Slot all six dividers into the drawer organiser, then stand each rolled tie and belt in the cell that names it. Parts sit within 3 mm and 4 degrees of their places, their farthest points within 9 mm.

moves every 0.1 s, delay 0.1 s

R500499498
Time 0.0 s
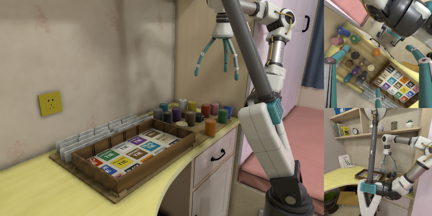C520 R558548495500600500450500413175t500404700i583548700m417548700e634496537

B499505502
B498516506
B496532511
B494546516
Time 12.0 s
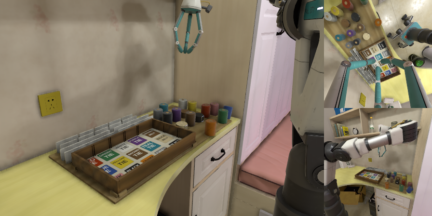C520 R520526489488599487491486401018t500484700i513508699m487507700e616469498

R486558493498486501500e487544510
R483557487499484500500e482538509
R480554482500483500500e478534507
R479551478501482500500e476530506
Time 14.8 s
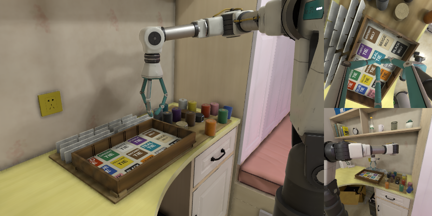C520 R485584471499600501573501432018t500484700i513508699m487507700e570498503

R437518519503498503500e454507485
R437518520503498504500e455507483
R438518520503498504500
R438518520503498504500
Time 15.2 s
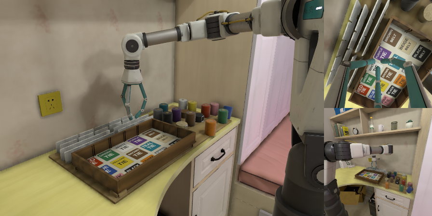C520 R464591478496600503575505434018t500484700i513508699m487507700e553500498

R438518520503498504500
R437518520504498504500
R438518520504498504500
R446516517503498504500
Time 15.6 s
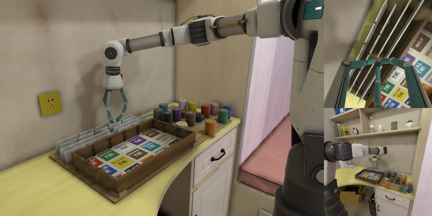C520 R442597486493600506576509436018t500484700i513508699m487507700e537505489

R457513514
R474507508502499503500
R488502504502500502500
hold
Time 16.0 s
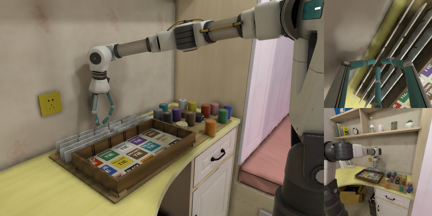C520 R427602491490599508577513437018t500484700i513508699m487507700e523509477

hold
hold
R500507498
R500516498t500504500i498498500m503498500
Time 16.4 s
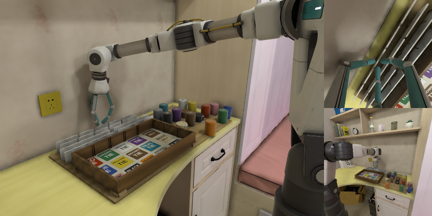C520 R427602491489599509577514437018t500484700i513508699m487507700e522509476

R500524497t500506500i496497500m505497500
R500524498t500506500m505497500
R500516498t500506500i496498500m505497500
Rt500501500i496498500m505497500
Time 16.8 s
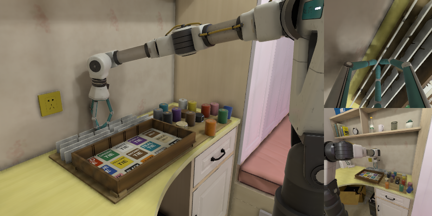C520 R427610491490599509577514437008t500490700i509505699m492505700e521513474

Ri496497500m505497499
R502499499i496497500m504496499
Ri495497500
Rt500506498i495497498m506496498
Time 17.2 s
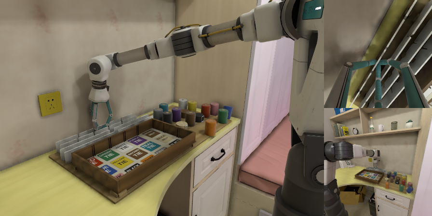C520 R427611491489599509577514437004t500489700i506504700m495504700e520514473

Rt500512495i489493494m513492494
R501497499t500518493i482489490m520488490
R501488499
R501476499
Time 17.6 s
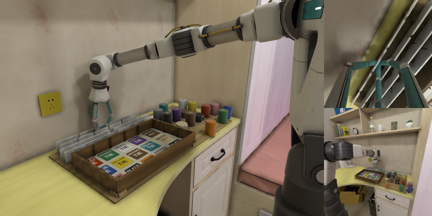C520 R427611491490599509577514437000t500492699i504504699m496504700e520514473

R501464499
R501458498
R501459498
R501463498
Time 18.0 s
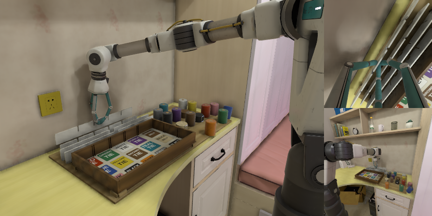C520 R427600491489599509577514437000t500492699i504504699m496504700e522509476

R501475498
hold
hold
hold
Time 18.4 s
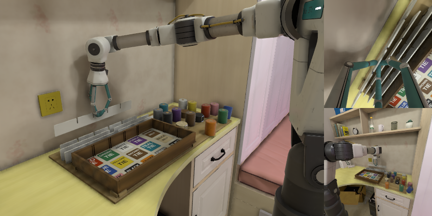C520 R427593491489599509577514437000t500492699i504504699m496504700e523505478

hold
R511496490499498499500
R523494481498495498500
R537492471497492496500
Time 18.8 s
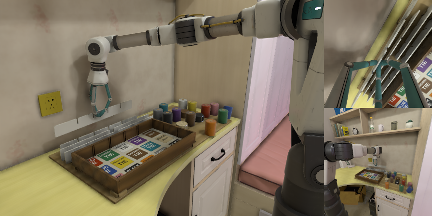C520 R428592490490599508577513438000t500492699i504504699m496504700e523505478

R546491464496490494500
R550490459495489493500
R551490457495489493500
R552492457496488494500
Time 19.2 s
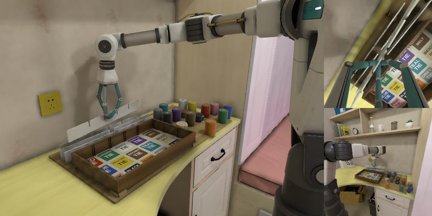C520 R443590478495600503585506447000t500492699i504504699m496504700e533503487

R553494457498488495500e528495517
R554497456499487497500e527494516
R554498456499487498500e528497515
R554499456499487499500e526499513
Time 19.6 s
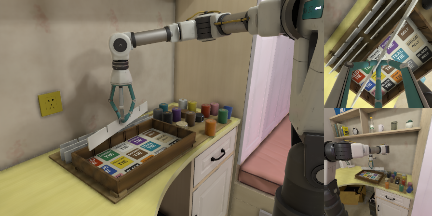C520 R461588463499600501591501460000t500492699i504504699m496504700e543501493

R552498457499488499500
R546498462499489499500
R538498468500489499500
R524499480500485499500
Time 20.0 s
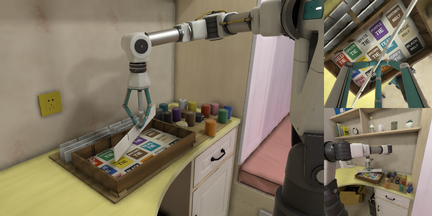C520 R478588449499600500596501473000t500492699i504504699m496504700e551500497

R512499490500479499500
R504499496500468500500
R501499498499458500500
R501499499500447500500
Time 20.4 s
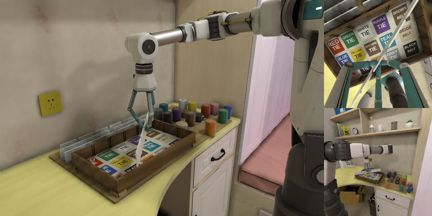C520 R482588446500600500600500501000t500492699i504504699m496504700e553500498

R501499499500440500500e500496500
R500499499500435500500
R500498499500433500500
R500498499500432500500
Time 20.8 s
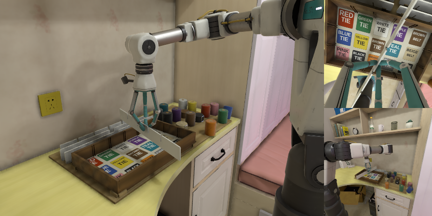C520 R482588446500600500576500565000t500492699i504504699m496504700e553500498

R501499499500432500500
R501499499500432500500
R501499499500433500500e500496500
R501498499500437501500
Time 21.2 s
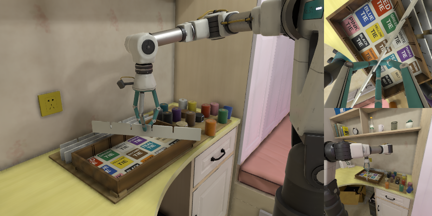C520 R482588446500600500507500600000t500492699i504504699m496504700e553499498

R501498499500444501500
R500498498500455501500
R501500499500465500500
R500505499499474499500
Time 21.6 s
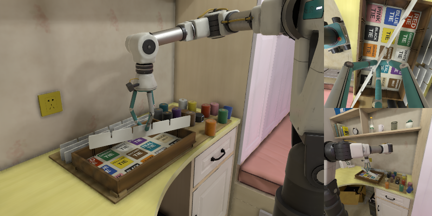C520 R482588446500600500446500584000t500492699i504504699m496504700e553498498

R500511499498480498500
R500515499498484498500
R500516499498486498500
R501512499498491499500
